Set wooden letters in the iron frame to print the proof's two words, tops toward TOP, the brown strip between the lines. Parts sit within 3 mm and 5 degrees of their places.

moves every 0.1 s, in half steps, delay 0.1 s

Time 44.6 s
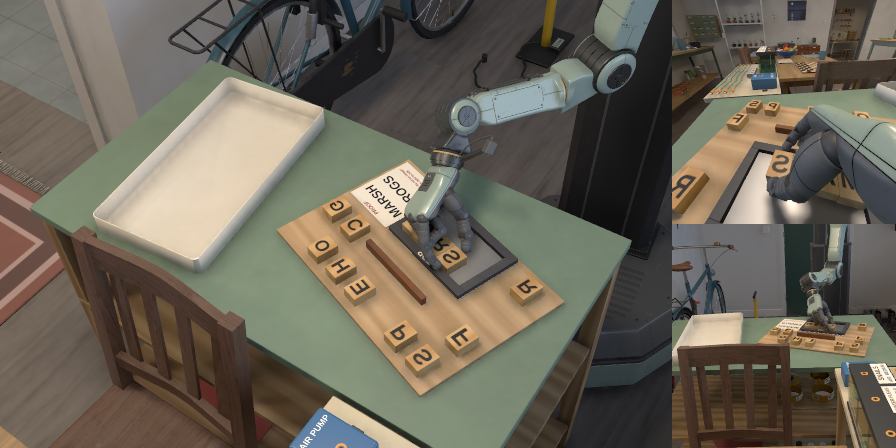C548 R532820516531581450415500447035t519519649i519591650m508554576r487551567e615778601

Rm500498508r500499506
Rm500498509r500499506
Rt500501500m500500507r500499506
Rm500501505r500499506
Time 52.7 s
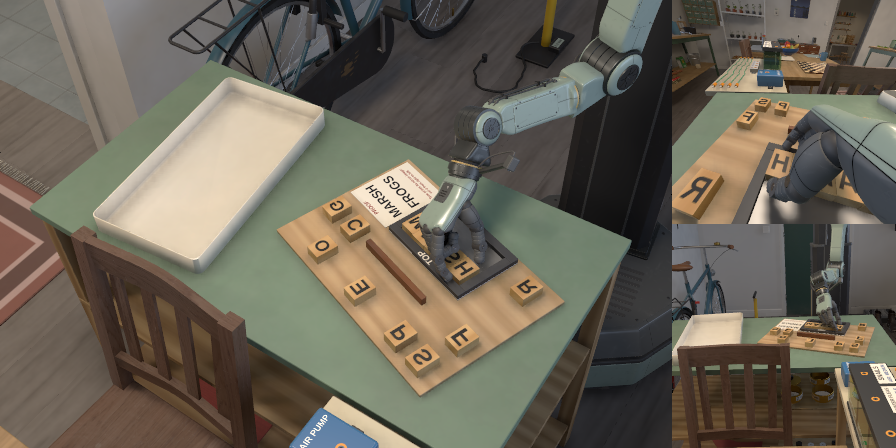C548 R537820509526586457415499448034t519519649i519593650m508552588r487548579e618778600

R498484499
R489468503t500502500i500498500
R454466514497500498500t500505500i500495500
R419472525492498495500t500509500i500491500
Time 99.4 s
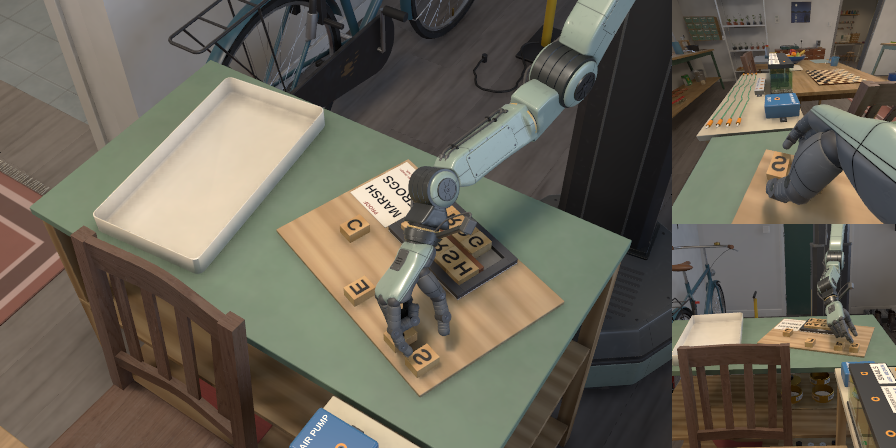C548 R515817462530581449415498447037t519518649i519595650m508552589r486548579e584755566

R493534489t500504500i500499500
R498522499t500507500i500495500
R500510500t500510500i500492500
R500504500t500505500i500490500
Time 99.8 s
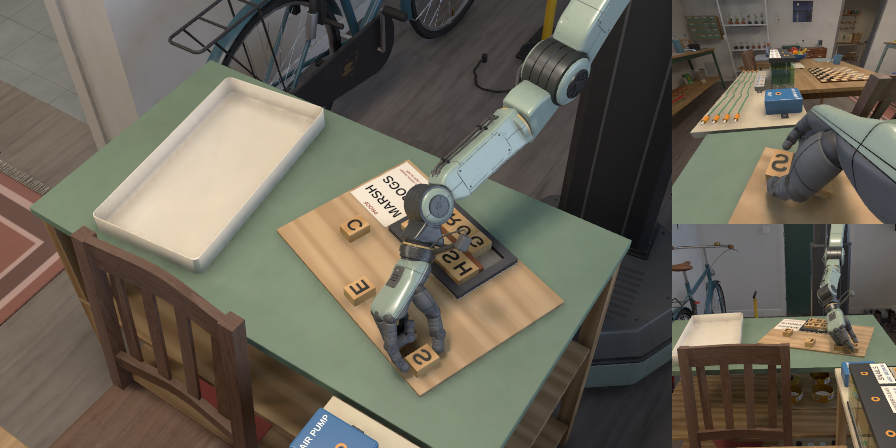C548 R514822461530581449415498447029t519524649i519591650m508552589r486548579e581751563

Rt500500499i500499500
Rt500504499i501496499m500500499r500500499
Rt500509499i501493499m500500496r500500496
Rt500510499i501491499
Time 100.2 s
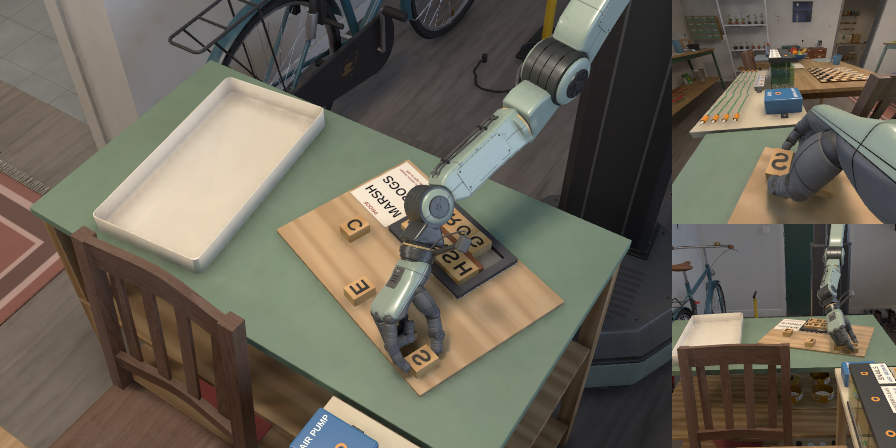C548 R514822461530581449415498447027t520524649i520590650m508552588r486549578e581751563

Rt500510499i501490499m500500496r500500496
R500498500t500510498i501489498m500500496r500500497
R500474500m500500496r500500497
R501446503m500500496r500501497
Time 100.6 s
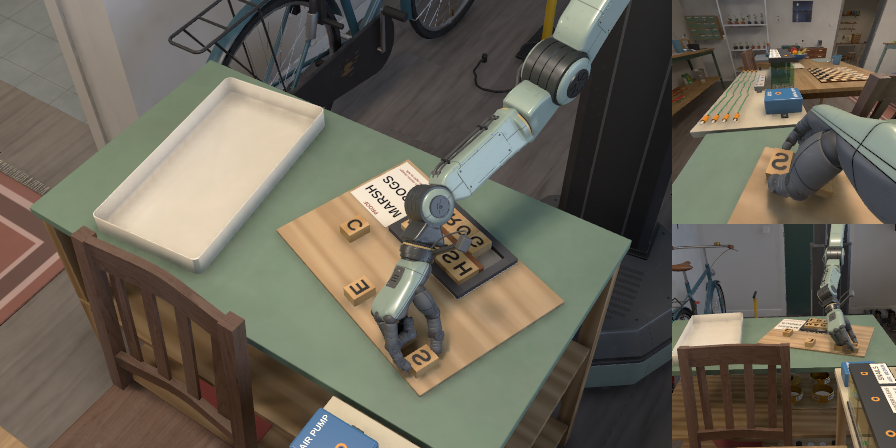C548 R514820461530581449415498447027t519525649i519589650m508552582r486549573e582753564

R512446519
R527466540m500500496r500501497
R534480552
R540486560m500501497r500501497
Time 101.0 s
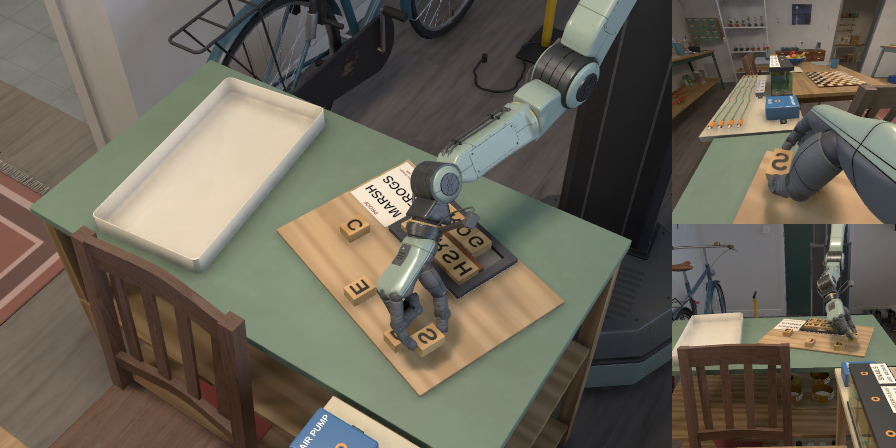C548 R519811468529581449415498447027t519525649i519589650m508552577r486550570e590762572

R549494573
R554500583
R558502588
R560502592
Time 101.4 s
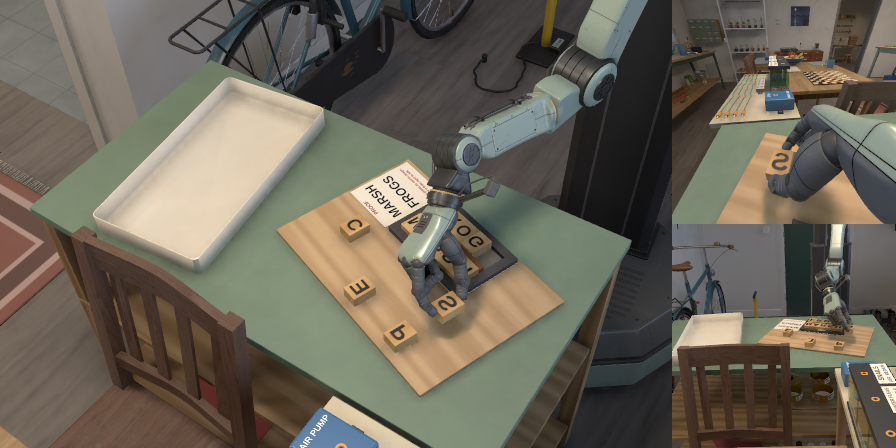C548 R530810486529581449415497447027t519525649i519589650m508553576r486551568e604773587

R560504592
R560504592
R560504592
R557510585
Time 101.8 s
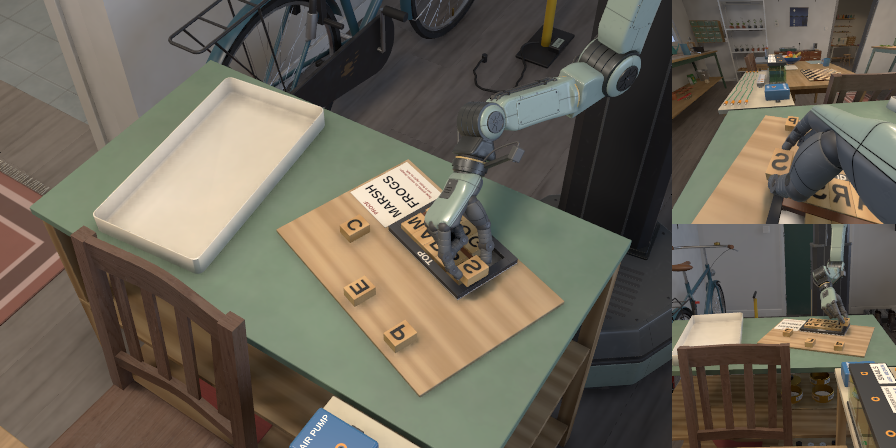C548 R543810506529581449415497447027t519525649i519589650m508553576r486551568e621779602

R546518569
R530520547
R513512520
R502506504501500498500
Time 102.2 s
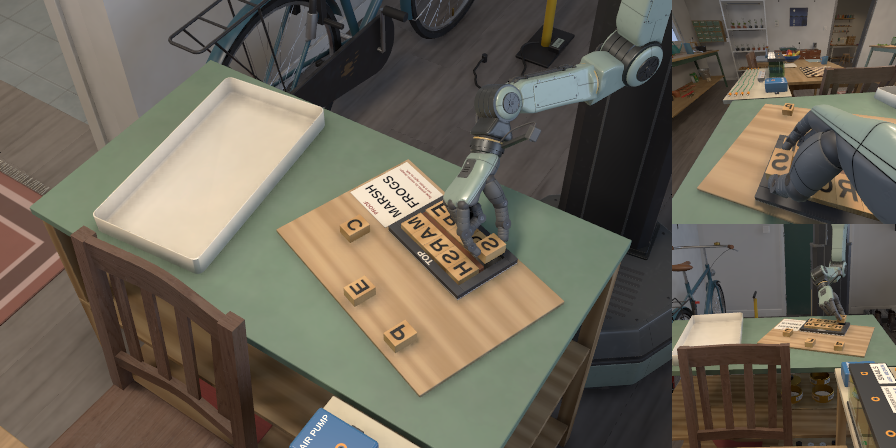C548 R550813517529581449415498447027t519525649i519589650m508553576r486551568e631780608

R500502500
hold
R502504501
R502516501
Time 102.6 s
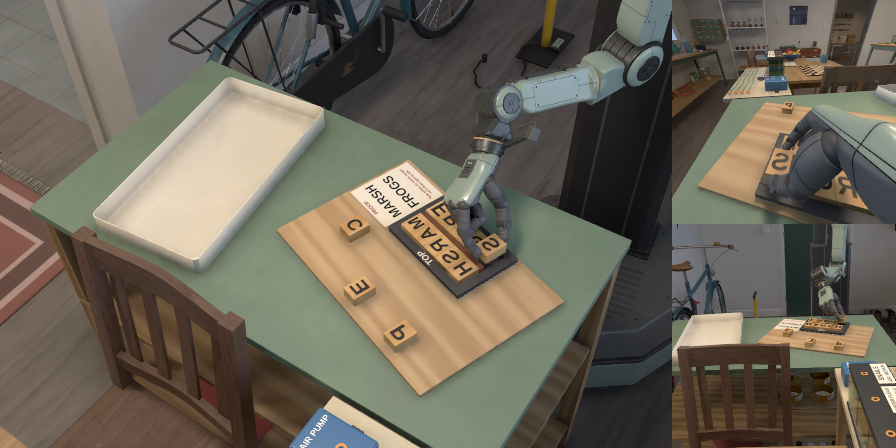C548 R550814517530581449415498447027t519525649i519589650m508553576r486551568e631780608

R499522502
R494516501498500499500
R493508503497500501500
R498504503496500507500
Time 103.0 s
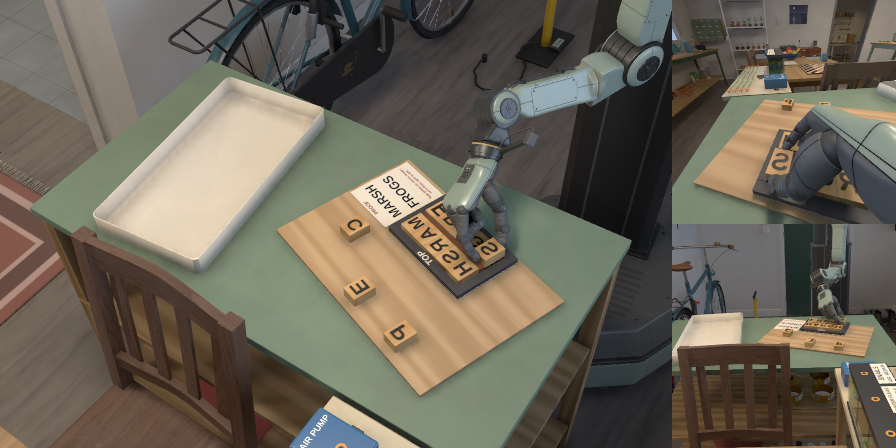C548 R550818517530580449415498447027t519524649i519589650m508553576r486551568e631780608

R503504502493500512500
R505506503490500515500
R503506502492500514500
R502502501495500508500
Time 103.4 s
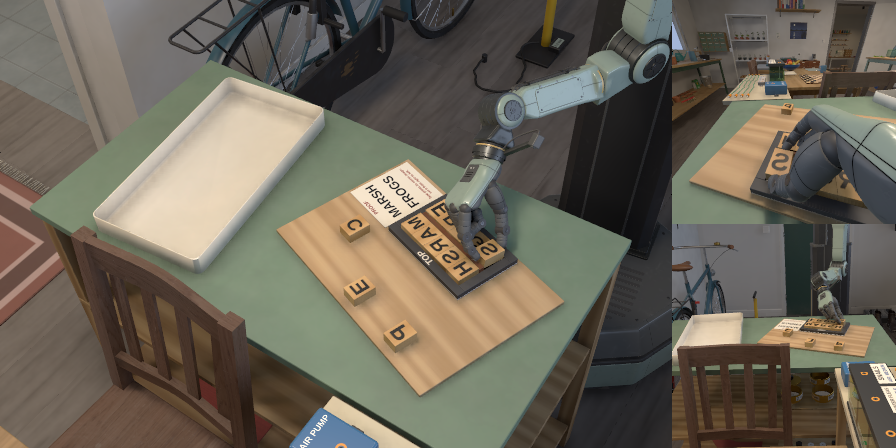C548 R550819518522580444416486447028t519524649i519588649m508553576r486551568e635780611

Rt501506499i501495499r500501500
R500500500t500501500i500499500r500501500
Rt500499500i500501500r500499500
Rr500499500
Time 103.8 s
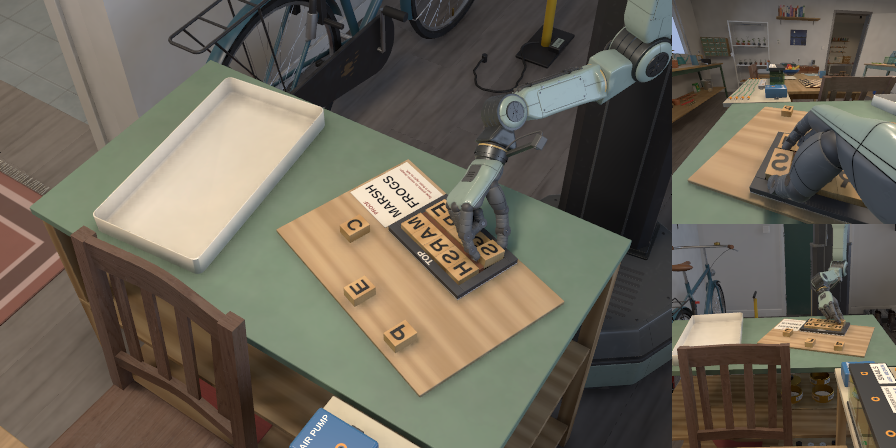C548 R550819518521580443416485447030t519523649i519589650m508553576r486551568e636780611

R500500500t500499500i500501500
Ri500501500
Rt500497500i500503500
Rm500499504r500499504
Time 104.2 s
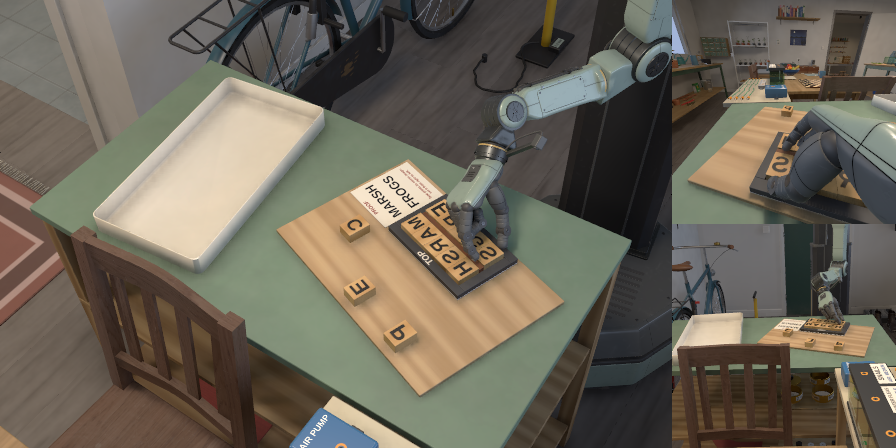C548 R550819518521580443416485448032t519521649i519591650m508553576r486550568e636780611

Rt500497500m500499508r500499506
Rr500499507
Rm500500505
hold
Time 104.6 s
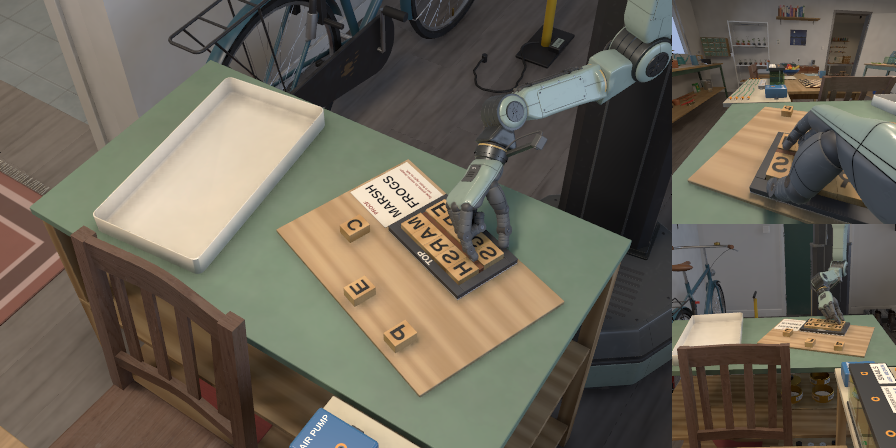C548 R550819518521580443416485448034t519519649i519593649m508552584r487549575e636780611

hold
R499482502
R493464507501500503500t500498500i500502500
R473458532506502513500t500495500i500505500m500500502r500499502
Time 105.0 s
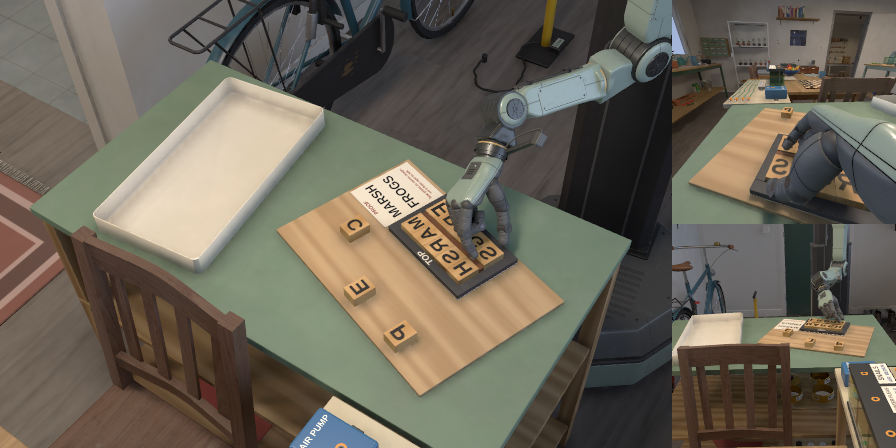C548 R549815519520580443416484448035t519518649i519593649m508552585r486549576e636780611

R453462560514506523500t500492500i500509500m500500503r500499503
R443472573518506528500t500490500i500510500m500500503r500500503
R439480575519506531500m500500502
R440478573519508531500r500500501
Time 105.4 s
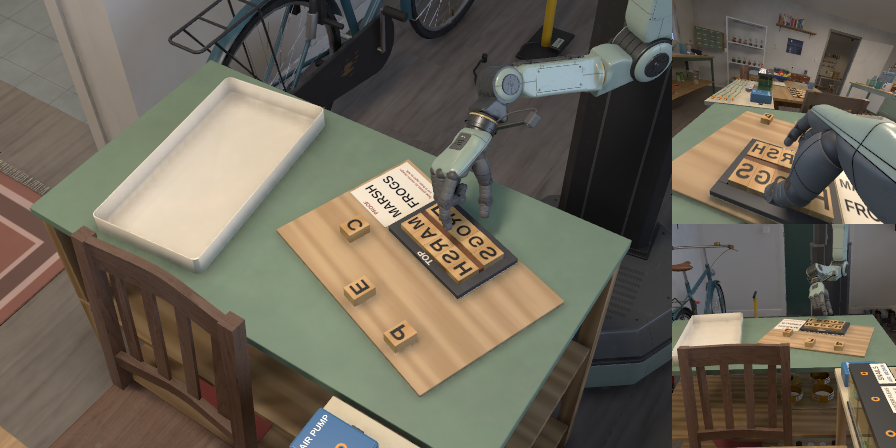C548 R537808534501588453418473449051t519508649i519604650m508552588r486549579e637780611

R442474574519508531500m500500501
R442472574519506531500
R442472574517506529500
R440472573517508529500
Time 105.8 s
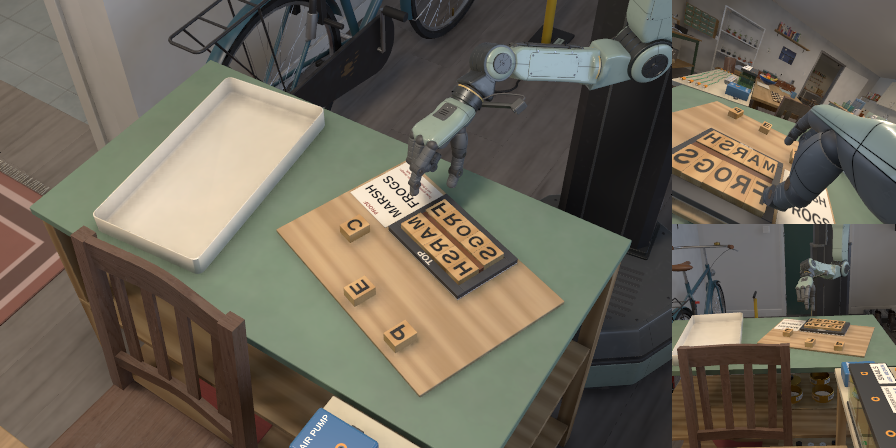C548 R523802551478591465423462448052t519507649i519605650m508552589r487548579e637780611

R440472573519508531500
R440474573519508531500
R441474572517508529500
R449478563515506526500
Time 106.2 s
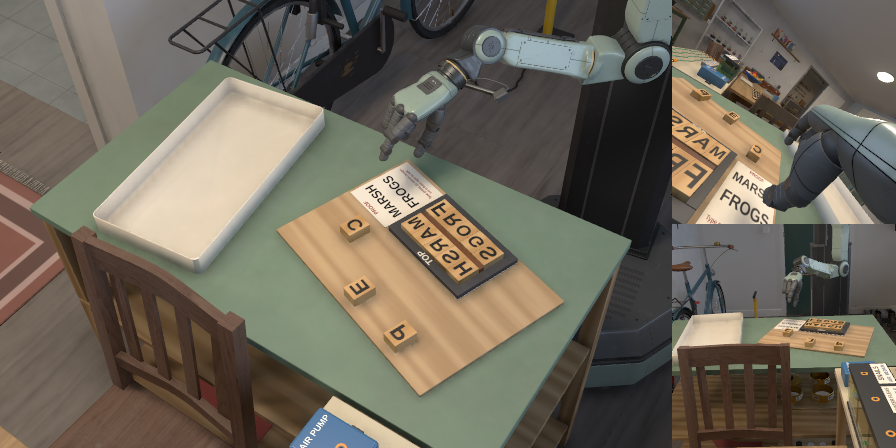C548 R508796568456587478430452447052t519507649i519605650m508552589r487548579e635780611

R460482548512504522500
R479492527507504511500
R493498507
hold
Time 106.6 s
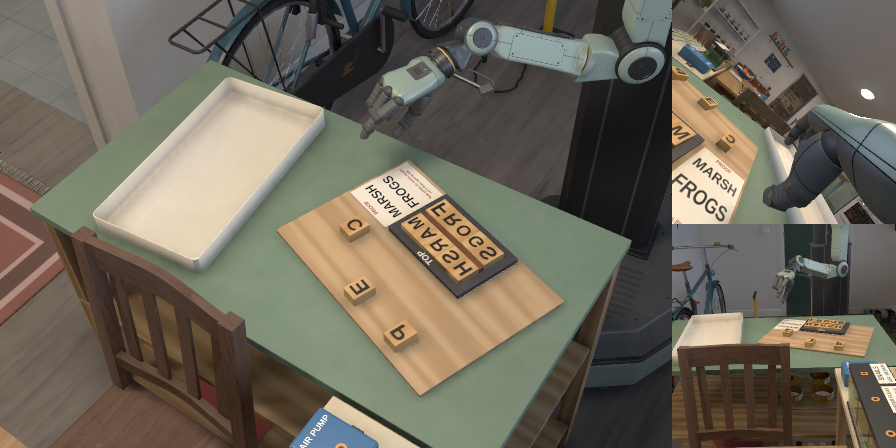C548 R502794575448584484433448446052t519507649i519605650m508552589r487548579e633780610

hold
hold
hold
hold
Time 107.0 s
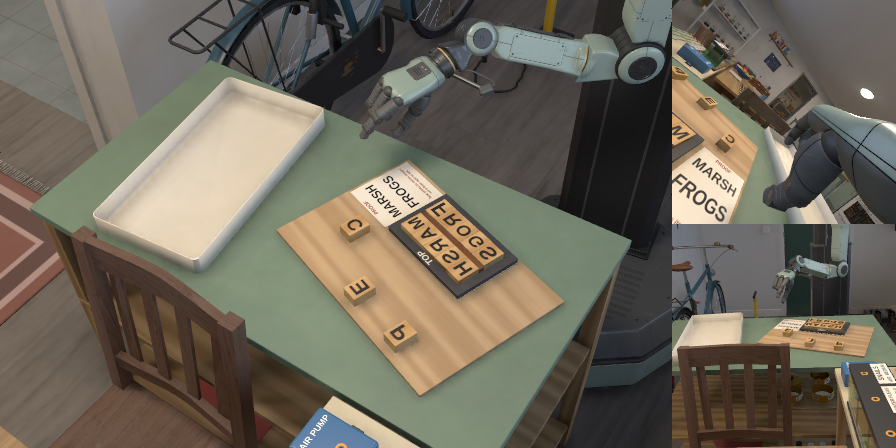C548 R502794575448584484433448446052t519507649i519605650m508552589r487548579e633780610

hold
hold
hold
hold
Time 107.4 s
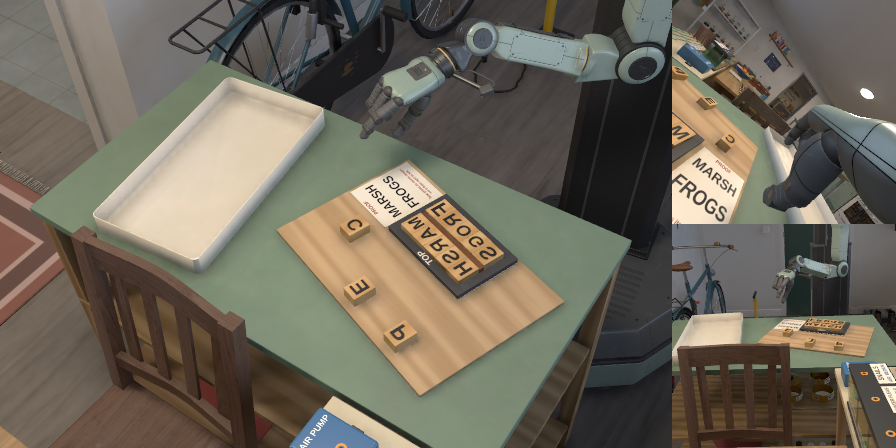C548 R502794575448584484433448446052t519507649i519605650m508552589r487548579e633780610

done
